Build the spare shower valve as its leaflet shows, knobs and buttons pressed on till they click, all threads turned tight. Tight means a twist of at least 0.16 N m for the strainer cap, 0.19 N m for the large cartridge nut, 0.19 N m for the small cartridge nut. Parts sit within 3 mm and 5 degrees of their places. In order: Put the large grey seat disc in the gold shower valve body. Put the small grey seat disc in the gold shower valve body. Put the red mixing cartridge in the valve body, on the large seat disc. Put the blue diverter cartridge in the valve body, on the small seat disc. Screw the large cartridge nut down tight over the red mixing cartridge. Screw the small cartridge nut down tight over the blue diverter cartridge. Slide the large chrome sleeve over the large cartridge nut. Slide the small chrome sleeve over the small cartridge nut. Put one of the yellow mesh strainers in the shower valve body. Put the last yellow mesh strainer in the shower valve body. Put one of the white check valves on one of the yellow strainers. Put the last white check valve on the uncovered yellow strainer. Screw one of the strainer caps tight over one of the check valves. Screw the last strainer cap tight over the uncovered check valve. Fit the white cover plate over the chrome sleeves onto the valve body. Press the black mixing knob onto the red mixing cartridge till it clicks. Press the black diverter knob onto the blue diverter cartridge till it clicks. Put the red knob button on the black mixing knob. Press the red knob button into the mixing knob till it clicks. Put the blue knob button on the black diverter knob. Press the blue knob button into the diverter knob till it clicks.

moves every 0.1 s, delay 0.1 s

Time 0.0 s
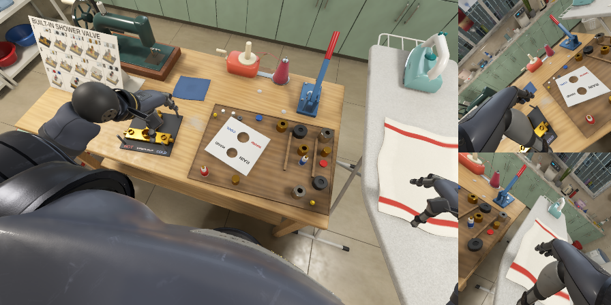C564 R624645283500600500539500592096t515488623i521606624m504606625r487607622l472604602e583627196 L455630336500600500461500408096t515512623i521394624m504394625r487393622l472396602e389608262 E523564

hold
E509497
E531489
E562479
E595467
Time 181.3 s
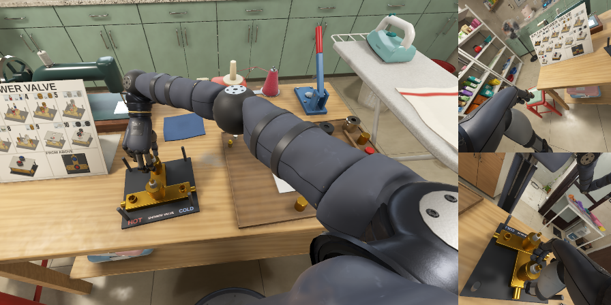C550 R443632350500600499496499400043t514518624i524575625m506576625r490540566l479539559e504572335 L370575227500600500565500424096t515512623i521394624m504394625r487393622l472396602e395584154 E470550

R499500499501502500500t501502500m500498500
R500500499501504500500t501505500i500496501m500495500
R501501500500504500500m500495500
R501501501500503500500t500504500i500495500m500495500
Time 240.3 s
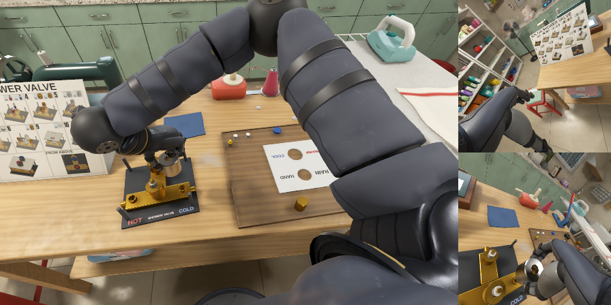C550 R460611334500600500554500584042t516518624i524574625m506575625r490543556l478542551e518534339 L370575227500600500565500424096t515512623i521394624m504394625r487393622l472396602e395584154 E470550

R472502487
R482502492
R492501497t500517497r500501500
R498500499
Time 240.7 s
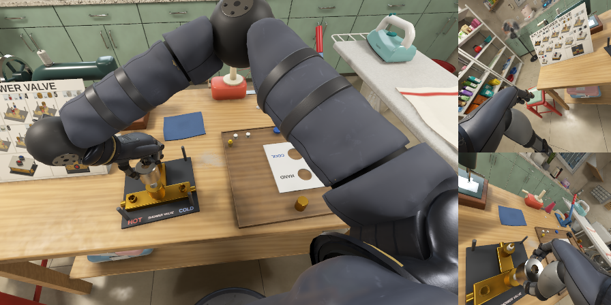C550 R449611329500600500554500584042t516518624i524574625m506575625r490543556l478542551e506536334 L370575227500600500565500424096t515512623i521394624m504394625r487393622l472396602e395584154 E470550

hold
hold
hold
R499504500
R498509500
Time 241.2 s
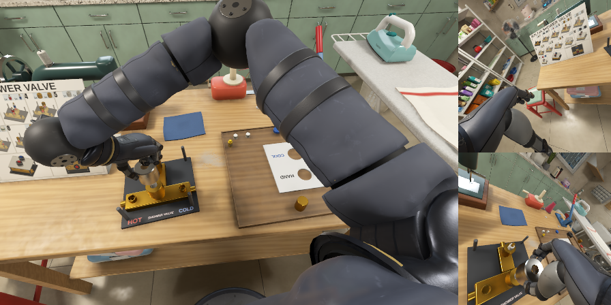C550 R448611329500600500554500584042t515518624i524574625m506575625r490543556l478542551e505536333 L370575227500600500565500424096t515512623i521394624m504394625r487393622l472396602e394584154 E470550

R498514500
R499517500
R501518500
R501517501
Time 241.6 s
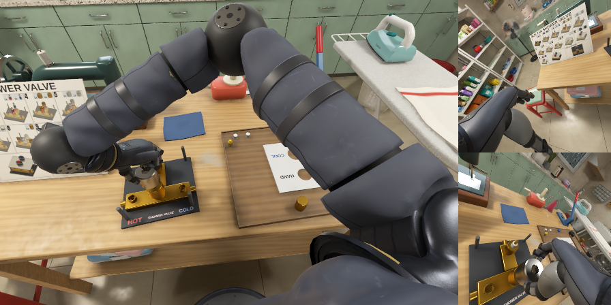C550 R448617329500600500554500584042t515518624i524574625m506575625r490543556l478542551e503540333 L370575227500600500565500424096t515512623i521394624m504394625r487393622l472396602e394584154 E470550

R500517500
R500517500e496507499
R500517500t502517497
R500516500
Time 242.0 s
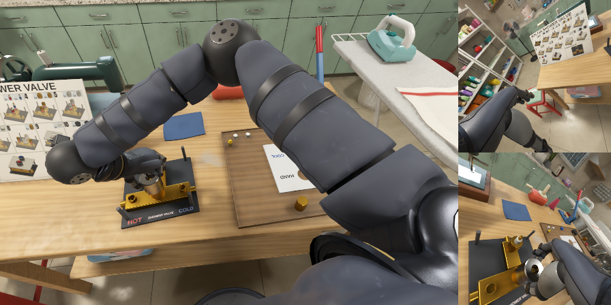C550 R448625329500600500554500584042t514518624i524574625m506575625r490543556l478542551e502544333 L370575227500600500565500424096t515512623i521394624m504394625r487393622l472396602e394584154 E470550

R500512500
R500506500
R500502500
hold
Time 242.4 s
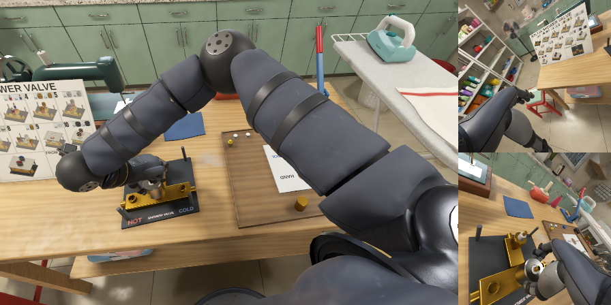C550 R448630329500600500554500584042t515518624i524574625m506575625r490543556l478542551e501547333 L370575227500600500565500424096t515512623i521394624m504394625r487393622l472396602e395584154 E470550

hold
R500501500t502513498i500494499m500493498
Rt501504500i500498500m500498500
R500501500t500499500i500501500m500501500
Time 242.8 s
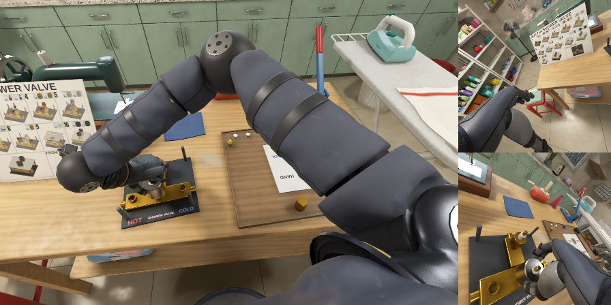C550 R448630329500600500554500584043t515517624i524574625m506575625r490543556l478542551e501547333 L370575227500600500565500424096t515512623i521394624m504394625r487393622l472396602e395584154 E470550

Rt500498500i500502500m500502500
Rt500497500i500503500m500503500
Rt500496500i500504500m500504500
Rt500497500i500505500m500504500r500498504l500498503
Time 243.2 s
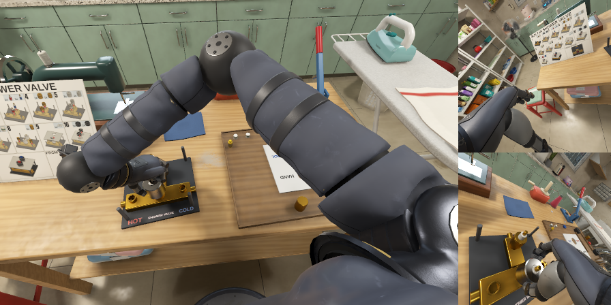C550 R448631329500600500554500584049t515514624i524577626m506579625r490543556l478542551e501547333 L370575227500600500565500424096t515512623i521394624m504394625r487393622l472396602e395584154 E470550

Rr500499503l500499503
Rm500501500r500498507l501498505
Rr500500504l501499503
R500498500t500502500i500499500r500499506l501499505
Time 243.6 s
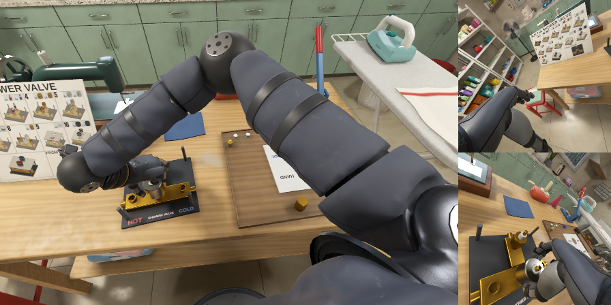C550 R448631329500600500554500584055t515512624i524581625m506582625r490541561l478540555e501548333 L370575227500600500565500424096t515512623i521394624m504394625r487393622l472396602e395584154 E470550

R500489500t500501500m500499500r500500502l500500502
R501479500r500500502l500500502
R501475500r500500501l500500501
R505477501
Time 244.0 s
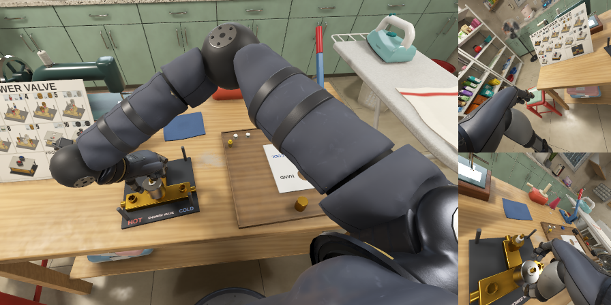C550 R448625329500600500554500584053t515513624i524581626m506581625r490541565l478539558e502545334 L370575227500600500565500424096t515512623i521394624m504394625r487393622l472396602e395584154 E470550

R521482508r500499501e521483509
R539489517e536483516
R550497520e544488518
R552502520
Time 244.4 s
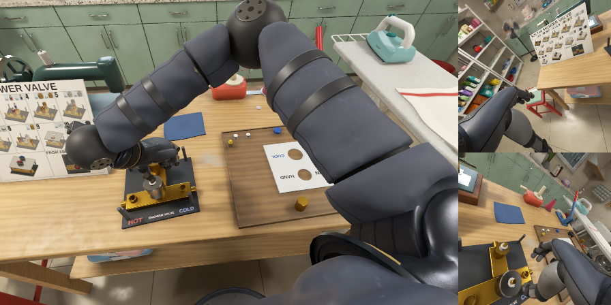C550 R459618334500600500554500584053t515513624i524581626m506581625r490540566l478539559e511538338 L370575227500600500565500424096t515512623i521394624m504394625r487393622l472396602e395584154 E470550

R552505518500502500500
R551505517500504499500
R552505515500505499500e546498508
R553505514500505500500e547496504
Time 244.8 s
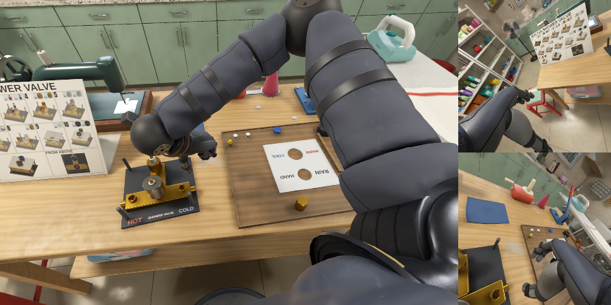C550 R482620342500600500557500582053t515513624i524581626m506581625r490540566l478539559e532536344 L370575227500600500565500424096t515512623i521394624m504394625r487393622l472396602e395584154 E470550

R553505512500505500500
R553506510500505499500
R553506509500508499500
R554505507500512500500e556515494
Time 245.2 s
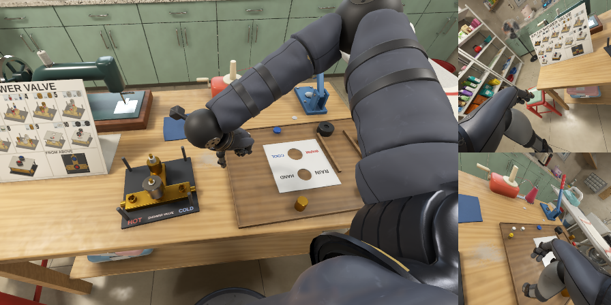C550 R505622347499600500563500578053t515513624i524581626m506581625r490540566l478539559e554536345 L370575227500600500565500424096t515512623i521394624m504394625r487393622l472396602e394584154 E470550

R555505505500516500500e553518490
R555506504500518499500
R554506503500519499500e551518482
R553505501500518500500e551520477
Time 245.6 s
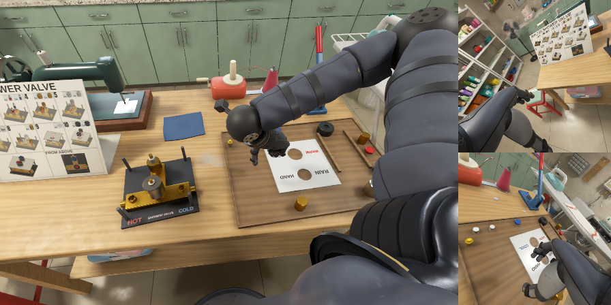C550 R529625349499600500580500560053t515513624i524581626m506581625r490540566l478539559e577542341 L370575227500600500565500424096t515512623i521394624m504394625r487393622l472396602e394584154 E470550

R554506498500514500500e552523470
R555505497500511499500e551523464
R555506495500514499500e549523460
R554505494500516500500
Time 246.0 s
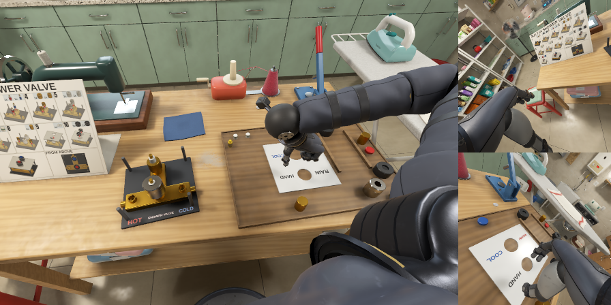C550 R553627348499600500591501542053t515513624i524581626m506581625r490540566l478539559e601552328 L370575227500600500565500424096t515512623i521394624m504394625r487393622l472396602e394584154 E470550

R553505493500514500500
R553505491500512499500
R553506489500514499500e527511453
R553506487501516499500e522507453
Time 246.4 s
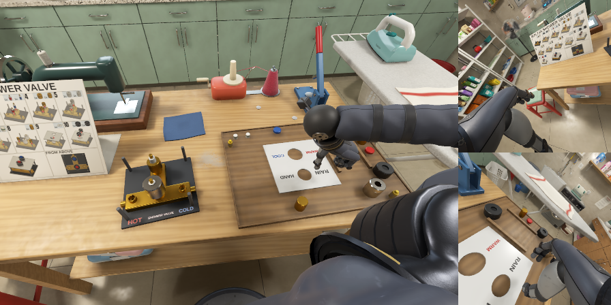C550 R573629345499600500597501524053t515513624i524581626m506581625r490540566l478539559e618560307 L370575227500600500565500424096t515512623i521394624m504394625r487393622l472396602e394584154 E470550

R552505486501518499500e518504455
R550505485500518500500e513499460
R546504486500516500500e509496466
R540504487500514499500e507497471
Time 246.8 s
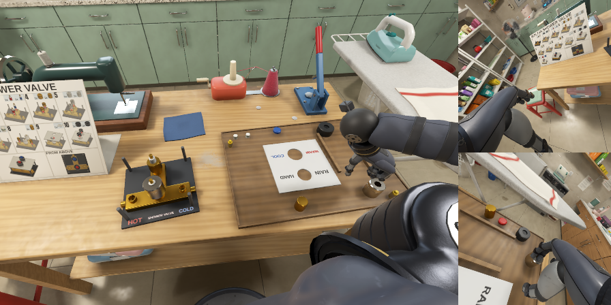C550 R599632339499600500600501495053t515513624i524581626m506581625r490540566l478539559e627562287 L370575227500600500565500424096t515512623i521394624m504394625r487393622l472396602e395584154 E470550

R530503490500512499500e504500480
R520502494500510500500e502501488
R509501497500506500500e501503494
R502500499e500501499
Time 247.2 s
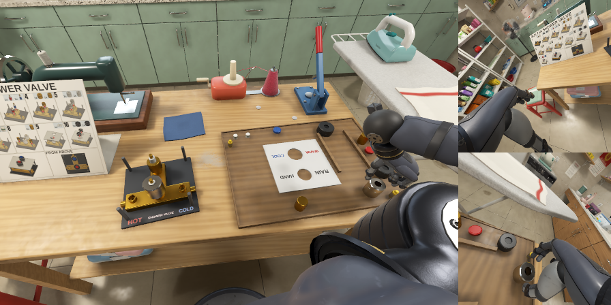C550 R610633335499600500598501479053t515513624i524581626m506581625r490540566l478539559e629561277 L370575227500600500565500424096t515512623i521394624m504394625r487393622l472396602e394584154 E470550

hold
hold
hold
hold
R500505500
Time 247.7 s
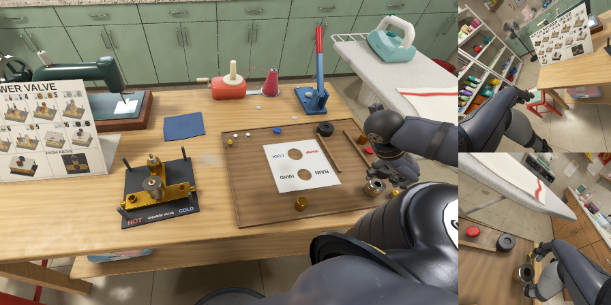C550 R610633335500600500598500478053t515513624i524581626m506581625r490540566l478539559e629561277 L370575227500600500565500424096t515512623i521394624m504394625r487393622l472396602e395584154 E470550

R500510500
R500513500
R499514500
R500512500
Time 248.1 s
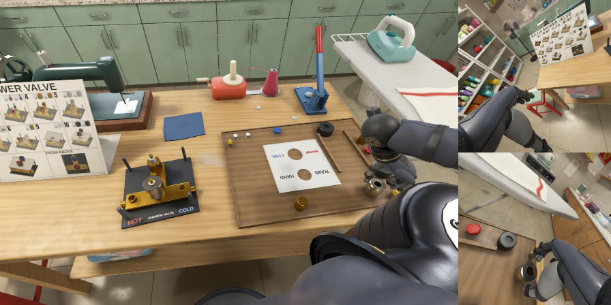C550 R610637335500600500598500478053t515513624i524581626m506581625r490540566l478539559e629561279 L370575227500600500565500424096t515512623i521394624m504394625r487393622l472396602e395584154 E470550

R500508500
hold
hold
hold
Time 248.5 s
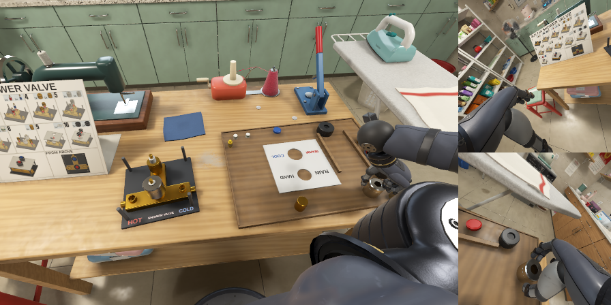C550 R610640335500600500598500478053t515513624i524581626m506581625r490540566l478539559e628561280 L370575227500600500565500424096t515512623i521394624m504394625r487393622l472396602e395584154 E470550

R500501500t500505500i500495500m500495500
hold
R500501500t500505500i500495500m500495500
Rt500504500i500494500m500495500
Rt500504500i500494500m500495500
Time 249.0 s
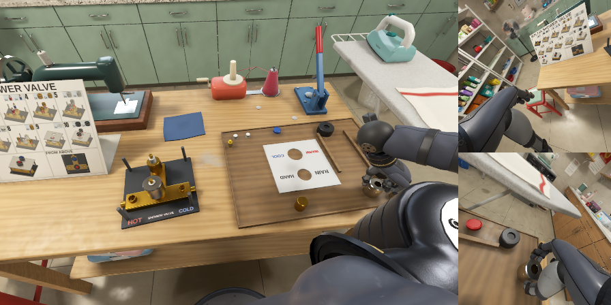C550 R610641335500600500598500478043t515518624i524576626m506576625r490540566l478539559e628561281 L370575227500600500565500424096t515512623i521394624m504394625r487393622l472396602e395584154 E470550

Rt500504500i500494500m500498500
Rt500502500i499498500
Rt501509499i499496499m500496499r500500498l501500499
Rt501516497i499493498m500493498r500500497l501500497
Rt501518496i499492498m500492497r500500497
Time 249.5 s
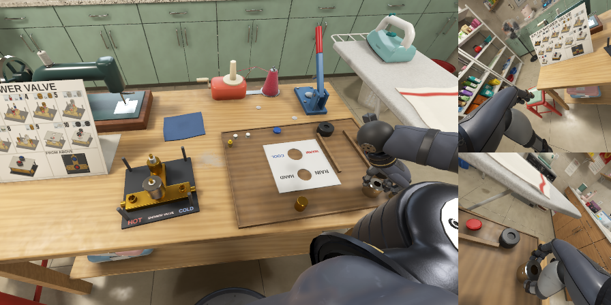C550 R610641335500600500598500478038t515519625i524571626m506573626r490540566l479539559e628561281 L370575227500600500565500424096t515512623i521394624m504394625r487393622l472396602e395584154 E470550

Rt501519496i499490498m500490497r500500497l501500497
Rt502518496r500500497
R500499500500499500500r500500497l500500498
R500493500500496500500r500500497l500500498
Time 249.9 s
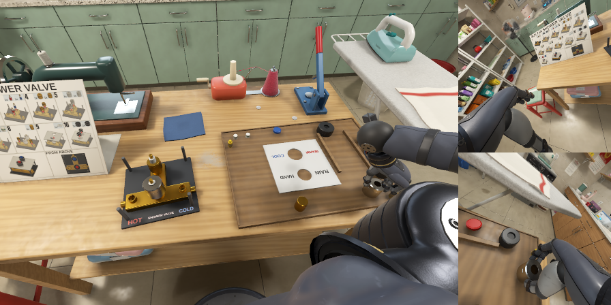C550 R610641335500600500598500478036t515521624i524571626m506572625r490540562l479539555e628561281 L370575227500600500565500424096t515512623i521394624m504394625r487393622l472396602e395584154 E470550

R496487500500493500500
R479482502500491500500m500491498r500501497l500501498
R460480504500490500500e496501519
R449484505499488500500e492503532
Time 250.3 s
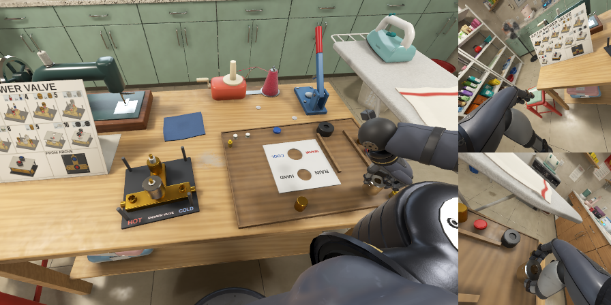C550 R606636335500600501599501487036t515521624i524571626m506572625r490540559l479540553e628560280 L370575227500600500565500424096t515512623i521394624m504394625r487393622l472396602e394584154 E470550

R446489506500487500500r500501499l500501499
R446492505500484500500
R446492505500482500500
R445491505500482500500r499501499
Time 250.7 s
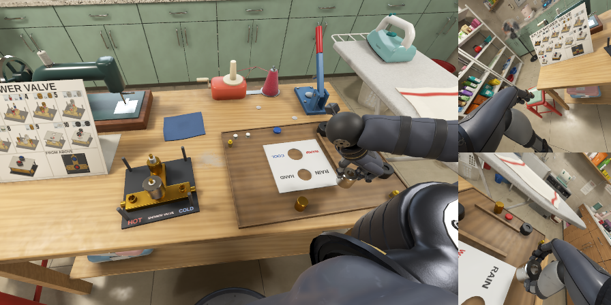C550 R584630337500600500600500508036t515521624i524571626m506572626r490541557l478541551e624560296 L370575227500600500565500424096t515512623i521394624m504394625r487393622l472396602e395584154 E470550

R445491506499483500500
R445492506499487500500
R446492505500491501500
R446492505500489501500e454491545 Le500499500
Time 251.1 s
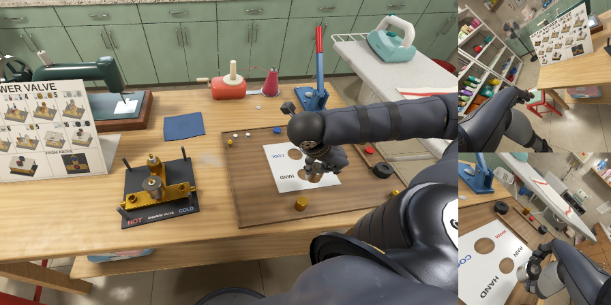C550 R560626340501600500595499532036t515521624i524571626m506572626r490542556l478541551e610558319 L370575227500600500565500424096t515512623i521394624m504394625r487393622l472396602e394584154 E470550

R446492505500484501500e451490539
R445491505500482500500e452492534
R445492505499482500500e452492529
R445492506500481501500e453490523
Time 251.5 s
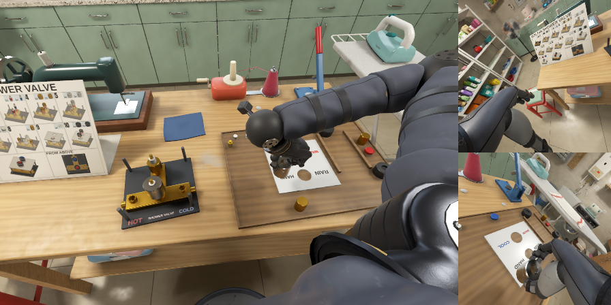C550 R539624341500600500588500548036t515521624i524571626m506572626r490542556l478541551e589555336 L370576227500600500565500424096t515512623i521394624m504394625r487393622l472396602e395584154 E470550

R445491505500481501500e450483518
R446491505500485500500e450483515
R446491505500489500500e449481511
R446492505500493501500e447480506
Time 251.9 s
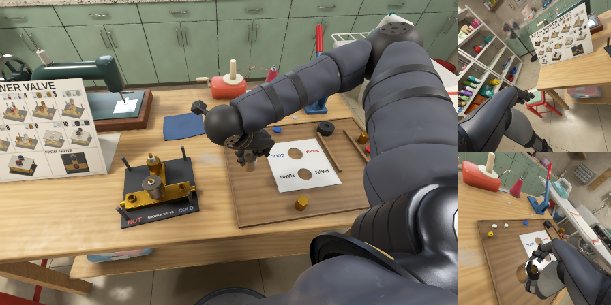C550 R512619344501600500570499572036t515521624i524571626m506572626r490542556l478541551e567548345 L370575227500600500565500424096t515512623i521394624m504394625r487393622l472396602e394584154 E470550

R446492505500495501500e450487503
R446491505e450487499
R446492505e446485494
R445491506501502500500e448490492
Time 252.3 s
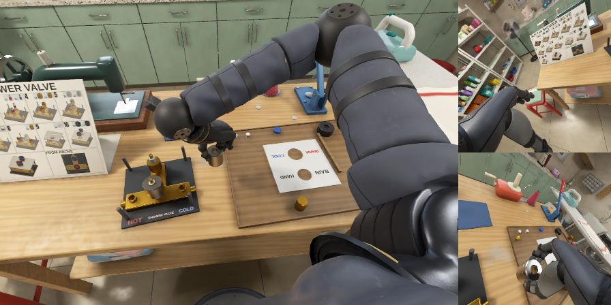C550 R488616346500600500564500577036t515521624i524571626m506572626r490542556l478541551e544542347 L370575227500600500565500424096t515512623i521394624m504394625r487393622l472396602e395584154 E470550

R445492505500503500500e451497490
R446493505500504501500e449493484
R447493505500505501500e450495481
R451495504501505501500e455504482
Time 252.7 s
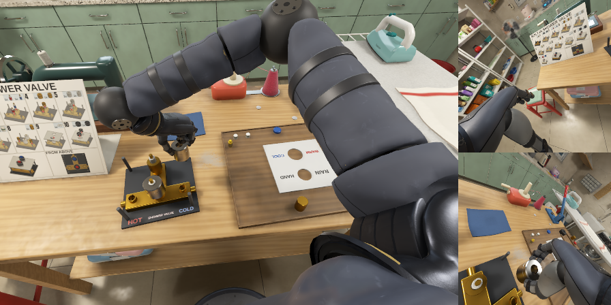C550 R464612348501600500567500574036t515521624i524571626m506572626r490542556l478541551e521538341 L370575227500600500565500424096t515512623i521394624m504394625r487393622l472396602e395584154 E470550

R458499503500504501500e461509483
R469501504500504501500e471510486
R480501503501504501500
R491501501501503500500
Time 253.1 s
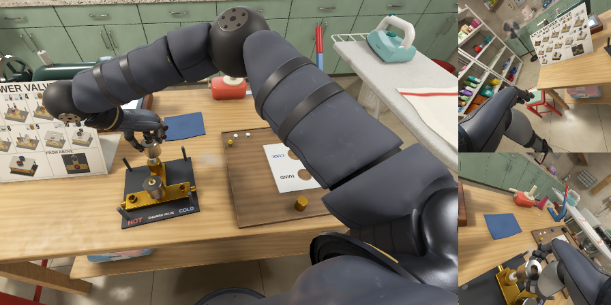C550 R447611350500600499571500570036t515521624i524571626m506572626r490542556l478541551e504541334 L370575227500600500565500424096t515512623i521394624m504394625r487393622l472396602e395584154 E470550

hold
hold
hold
hold
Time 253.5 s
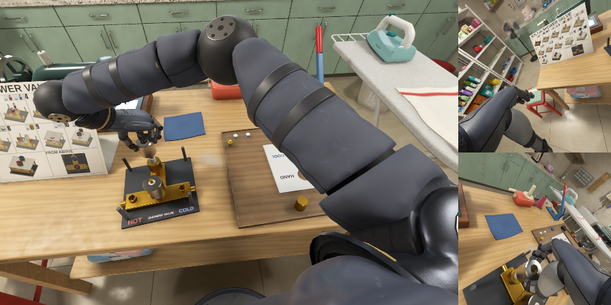C550 R443612350500600500574500567036t515521624i524571626m506572626r490542556l478541551e501542332 L370575227500600500565500424096t515512623i521394624m504394625r487393622l472396602e395584154 E470550

R500504501
R500509501
R501514501
R501516500
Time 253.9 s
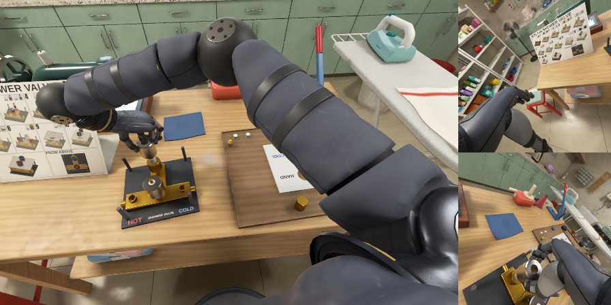C550 R443613351500600500574500567036t515521624i524571626m506572626r490542556l478541551e501543332 L370575227500600500565500424096t515512623i521394624m504394625r487393622l472396602e395584154 E470550

R500517500
R500517500
R500518500
R500517500e501517502
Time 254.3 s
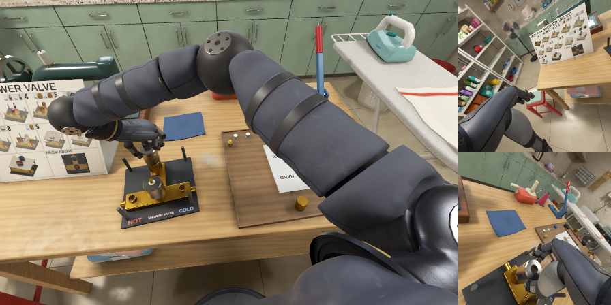C550 R443621351500600500574500567036t515521624i524571626m506572626r490542556l478541551e500548333 L370575227500600500565500424096t515512623i521394624m504394625r487393622l472396602e395584154 E470550

R500517500
R501517500
R500512500
R500507500e501509501
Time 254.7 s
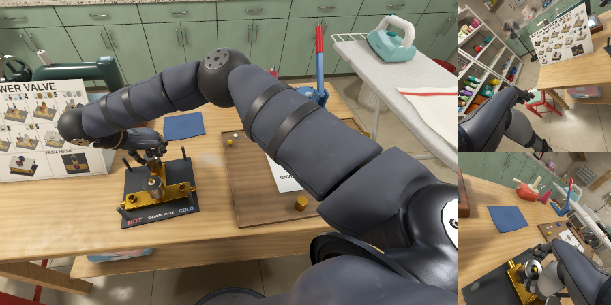C550 R443628351500600500574500567036t515521624i524571626m506572626r490542556l478541551e500554333 L370575227500600500565500424096t515512623i521394624m504394625r487393622l472396602e394584154 E470550

hold
hold
hold
R500500500t502514497i499493498m500493498r500501500
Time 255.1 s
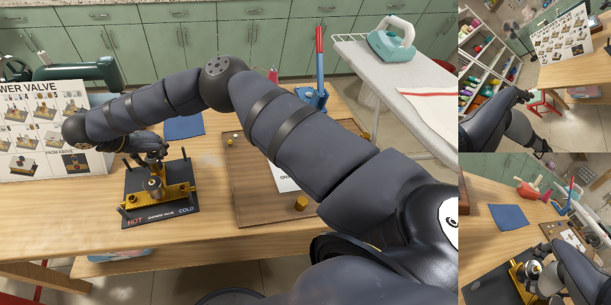C550 R443630351500600500574500567036t515521624i524571626m506572626r490542556l478541551e500557333 L370575227500600500565500424096t515512623i521394624m504394625r487393622l472396602e395584154 E470550

R500501500t501505499i500498499m500498499
Rt500499500i500501500m500501500r500499500
Rt500498500i500502500m500502500r500499500
Rt500497500i500503500m500503500
Rt500496500i500504500m500504500
Ri500505500m500504500r500499504l500499501
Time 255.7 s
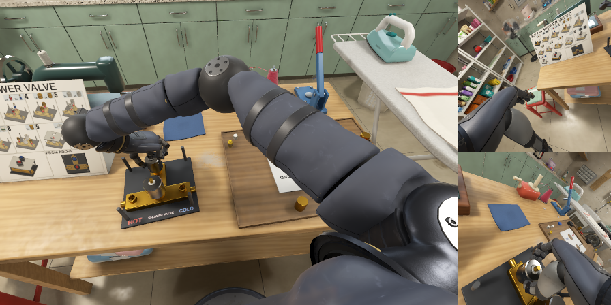C550 R443630351500600500574500567040t515518624i524573625m506574626r490541556l478541551e500557333 L370575227500600500565500424096t515512623i521394624m504394625r487393622l472396602e395584154 E470550

Rt500499500l501498505
Rr500499507l500499504
Rl500499503
R500498500i499500500r500500504l500500502
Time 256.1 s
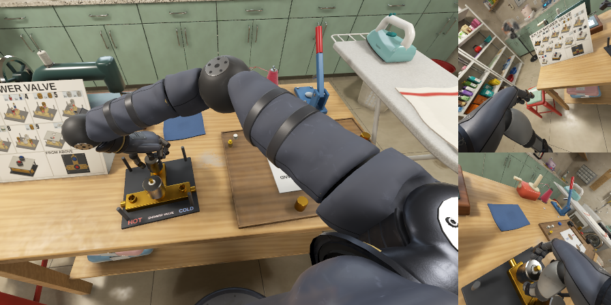C550 R443630351500600500574500567048t515515624i524578625m506578626r490540561l478540555e500557333 L370575227500600500565500424096t515512623i521394624m504394625r487393622l472396602e395584154 E470550

R500490500
R500483500r500500502l501500502
R501487500
Rl500500502
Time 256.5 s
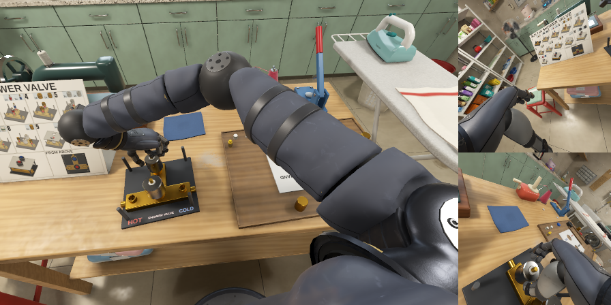C550 R443627351500600500574500567048t515515624i523578625m506578626r490540565l478539557e500555333 L370575227500600500565500424096t515512623i521394624m504394625r487393622l472396602e395584154 E470550

hold
Rl500500501
R500498500500499500500t500504500i500496500m500495500
R501488500500492500500t500508500i500492500m500492500
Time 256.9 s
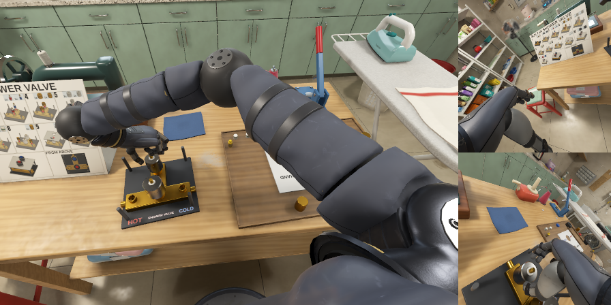C550 R443626351500600500574500568047t515516624i523578625m506578626r490540566l478539559e501554334 L370575227500600500565500424096t515512623i521394624m504394625r487393622l472396602e395584154 E470550

R502479500500485500500t500506499i500498500m500497499r500500499
R503483500500482500500t500502500i500498500m500497500r500501500
R503492500500482500500t500503500i500495500m500495500
R504497499499482500500i500495500m500495500
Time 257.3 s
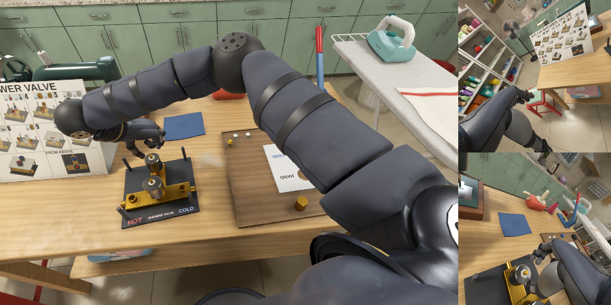C550 R444619351500600500557500582036t515522624i523573625m506572625r490540566l478539559e505549336 L370575227500600500565500424096t515512623i521394624m504394625r487393622l472396602e394584154 E470550

R505497499499481500500t500504500i500496500e517487507
R508497500500481500500t500505499i500498499m500498499e518487507
R509497499500482500500t501511498i500495499m500494499r500500497l501500498
R511498499500482500500t500501500i500499500m500499500r500499500l501500500
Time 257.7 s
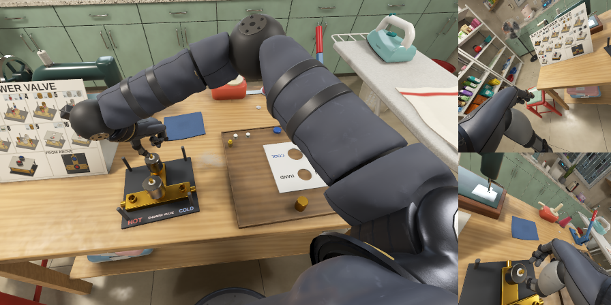C550 R446618350500600500532500595025t515527624i523567625m506567625r490541566l478539559e512544339 L370575227500600500565500424096t515512623i521394624m504394625r487393622l472396602e395584154 E470550

R512499499500482500500t500505499i500497500m500497499r500500499l500500499
R514500499500482501500t499495501i500502501m500503501r500500501l500500501
R516501498500482501500t500496501m500503501r500500501
R519502498500482500500
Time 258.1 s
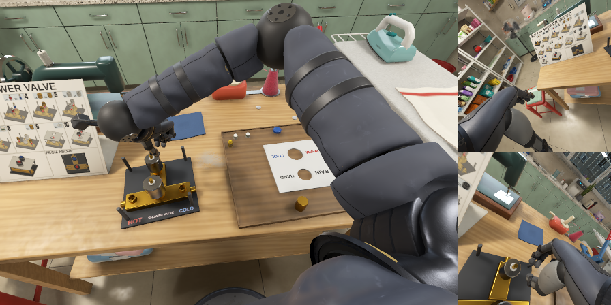C550 R452617350500600500505500600021t515529624i523566625m506565625r490540565l479539559e523541343 L370575227500600500565500424096t515512623i521394624m504394625r487393622l472396602e395584154 E470550

R520502498500482500500e532495506
R521502498499482500500e535494505
R523502498500482500500e535495503
R526503497500482500500
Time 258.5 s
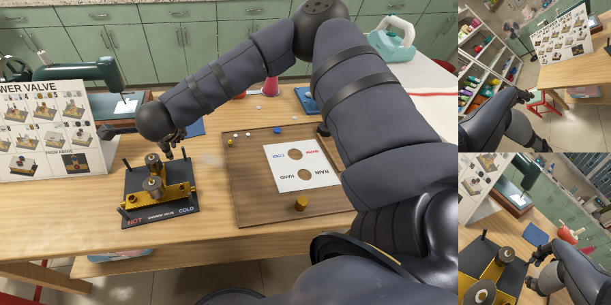C550 R461618349500600500478500597026t515527624i523567626m506567625r490540566l479539559e537540346 L370575227500600500565500424096t515512623i521394624m504394625r487393622l472396602e395584154 E470550

R529503496500481500500
R531503497500481500500
R533504497499482500500
R535504497499482500500
